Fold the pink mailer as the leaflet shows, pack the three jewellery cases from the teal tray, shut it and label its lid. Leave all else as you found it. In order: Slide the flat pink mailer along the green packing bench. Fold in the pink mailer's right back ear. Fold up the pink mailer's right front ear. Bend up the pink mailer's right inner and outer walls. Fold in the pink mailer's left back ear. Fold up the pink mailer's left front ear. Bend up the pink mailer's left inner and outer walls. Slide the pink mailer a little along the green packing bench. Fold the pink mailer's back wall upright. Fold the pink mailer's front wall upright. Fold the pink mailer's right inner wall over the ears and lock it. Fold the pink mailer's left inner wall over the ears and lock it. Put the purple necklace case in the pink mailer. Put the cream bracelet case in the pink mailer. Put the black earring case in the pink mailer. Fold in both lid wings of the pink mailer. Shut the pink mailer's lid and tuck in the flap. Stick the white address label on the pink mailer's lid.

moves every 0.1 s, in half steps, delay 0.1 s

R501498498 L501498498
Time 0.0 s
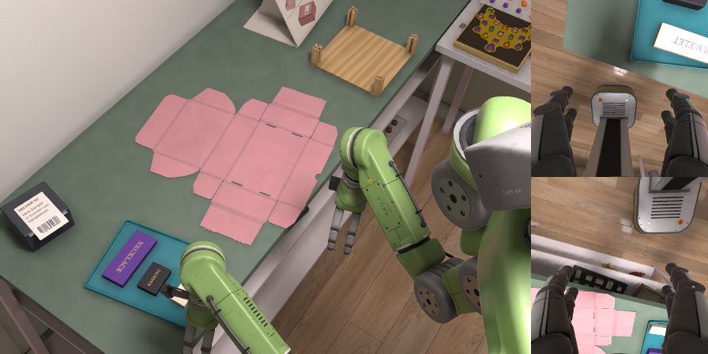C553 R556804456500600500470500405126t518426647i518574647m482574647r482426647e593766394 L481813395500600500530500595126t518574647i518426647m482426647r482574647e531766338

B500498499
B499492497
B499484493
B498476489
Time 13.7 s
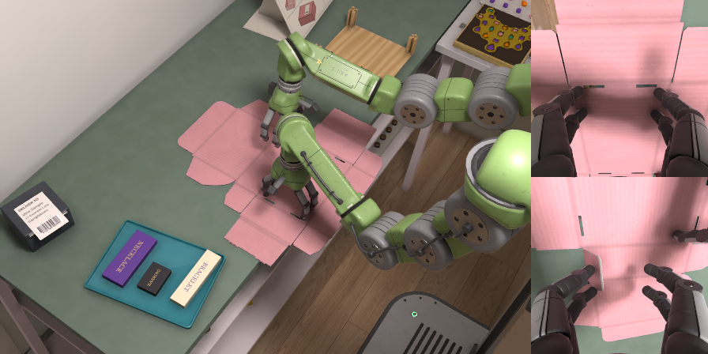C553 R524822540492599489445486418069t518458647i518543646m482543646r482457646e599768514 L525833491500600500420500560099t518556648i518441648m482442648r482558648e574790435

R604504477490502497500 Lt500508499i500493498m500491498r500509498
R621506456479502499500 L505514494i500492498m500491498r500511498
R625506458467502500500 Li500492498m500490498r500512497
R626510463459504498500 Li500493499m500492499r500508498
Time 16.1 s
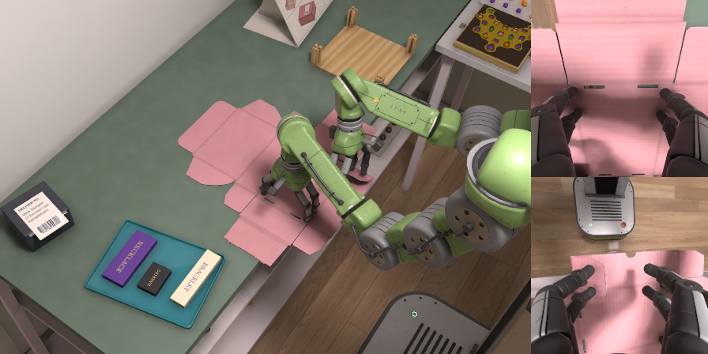C553 R562825500508595469441479422069t518458647i518543646m482542646r482455646e630774495 L526834491500600500420500560114t518565647i518434646m482435647r482566647e575790434

R529472541513496491500 Li500506502m500508501
R536474550513496491500
R535488548510496494500e511472505 Li500507502e504504497
R529500541t500499500r500499500e511480505 Lr500494501
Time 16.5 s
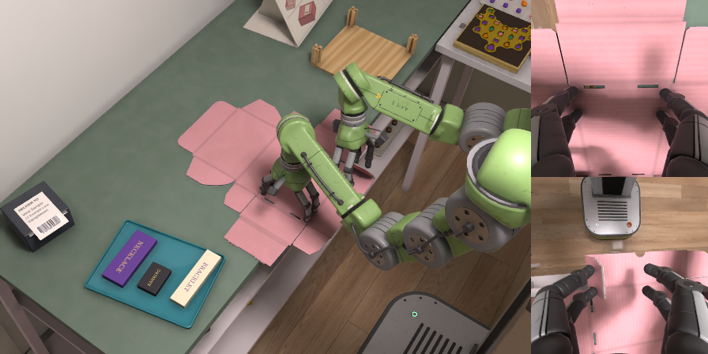C553 R568821508512596475442487420069t518458647i518543646m482542646r482458646e632769496 L526834491500600500420500560114t518565647i518434647m482435647r482566647e574790434

R521504530e509490504
R510504516e505494503 Le504502495
R504500506500500500500
hold
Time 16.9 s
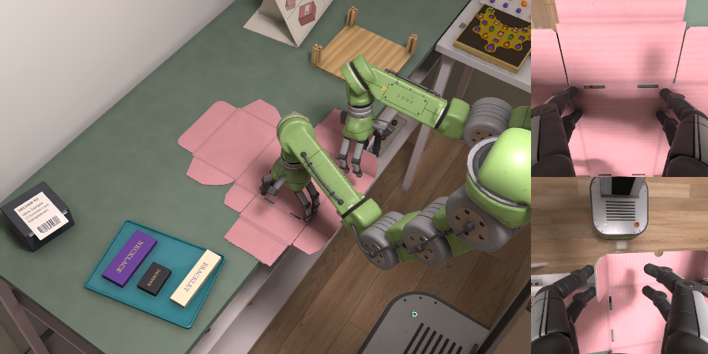C553 R571822514513596477442488419070t518457647i518543646m482542646r482457646e633767496 L526834491500600500420500560114t518565647i518434647m482435646r482565646e574790434

Li500507502
hold
R506498510499502502500t500503500i500498500m500498500r500503500 Lt500499500
R529490551493504510500t500507500i500491500m500491500r500510500 Li500508502r500494502
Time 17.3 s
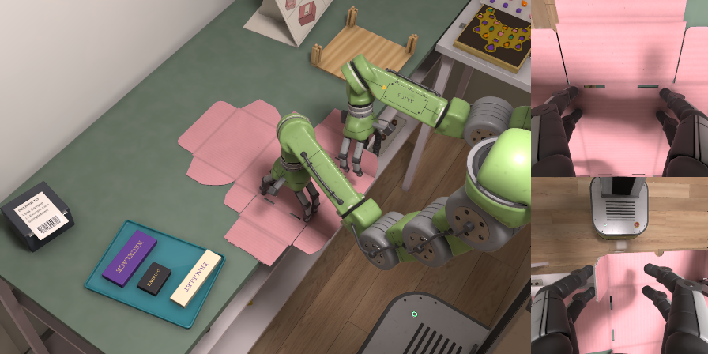C553 R572822514513596476442488419070t518457647i518543646m482542646r482457646e634767497 L526834491500600500420500560114t518565647i518434647m482435647r482565646e574790434

R550484595485504517500t500502500i500498500m500498500r500502500
R555486617483504521500t500508499i500489499m500489499r500511499
R552500618483506521500t500498500i500503500m500503500r500497500
R546532607482506523500 Lt500501500
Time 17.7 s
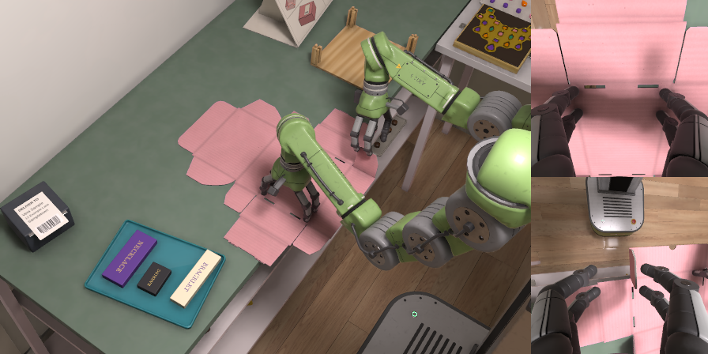C553 R581819533500594466442472423056t518464646i518535646m482535646r482465646e638766504 L526834491500600500420500560114t518564647i518435647m482436647r482566647e574790434

R539560585482506523500
R522574546490504515500 Lm500506502
R503568508497502507500 Li500508501
R482540473 Lr500493501
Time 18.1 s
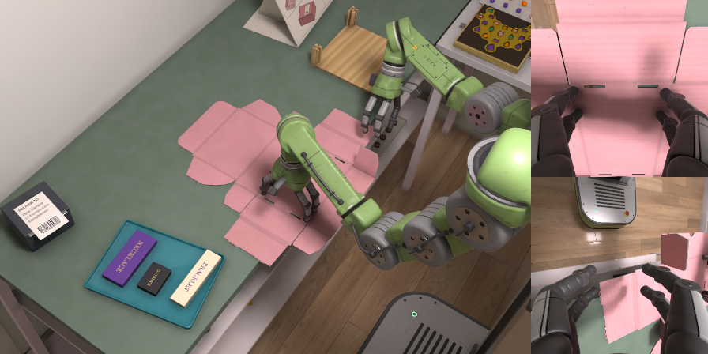C553 R587832548486589456444456430065t518460647i518540646m482540647r482460646e639772512 L526834491500600500420500560115t518565647i518434647m482435647r482565647e574790434

R472502458
R474456461e502486477 Le504504497
R479420470503500499500e502468483 Le504506497
R466410468508500497500e493468483 Li500507502
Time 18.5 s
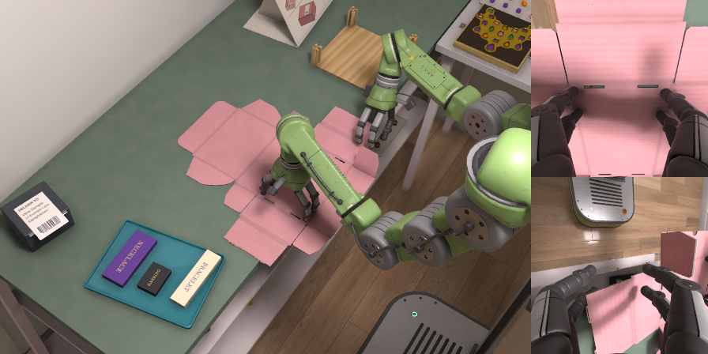C553 R583831542486589457444457429065t518460647i518540646m482540647r482458646e639772508 L526834491500600500420500560114t518565647i518436646m482435647r482565646e574790434

R447420459516498494500e484472481 Lr500493502e504504495
R425444448525496494500r500503500 Lr500494502
R412470438529496494500r500504500 Li500506502
R415496428529498496500
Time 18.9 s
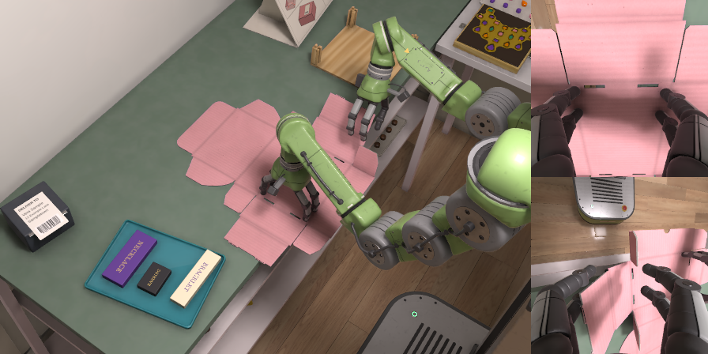C553 R570814533489595471443470423065t518460647i518540646m482540646r482457646e635767502 L526834491500600500420500560113t518565647i518436647m482436647r482564647e574790434

R424516422521498501500r500505500 Lm500505501
R432530419505500509500r500503500 Li500505502
R450530434494500513500t500502500
R496514494500500500500 Li500505501m500504500
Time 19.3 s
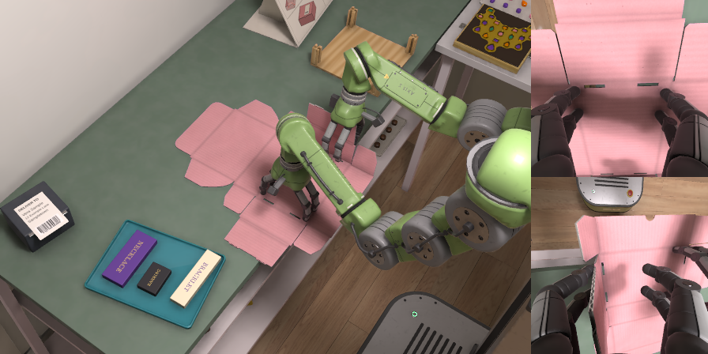C553 R555818517488597481444478420066t518458647i518540646m482540646r482460646e631773497 L526834491500600500420500560113t518565647i518436647m482436647r482564647e574790435

R544498543511500487500t500502500 Lr500496501
R574492531511500487500 Li500504501
R584490496506500492500r500500501e561490474 Lm500502501r500497501e504506495
R578486475t500499500r500499500e566492469
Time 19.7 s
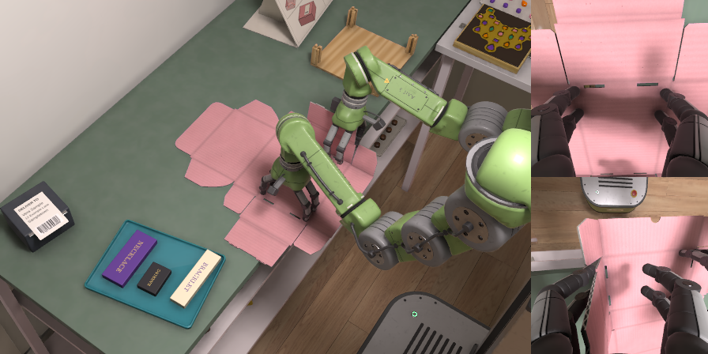C553 R564818521493599486443485419064t518461647i518540646m482540646r482461646e638771495 L525834491500600500420500560114t518565647i518435647m482437647r482563647e574790434

R562484472e552494474 Lm500502501r500498501
R533480482r500499500e528488487 Li500504501m500501501r500498501e504502495
R510480494 Lr500498501
R501488498 Lm500500501
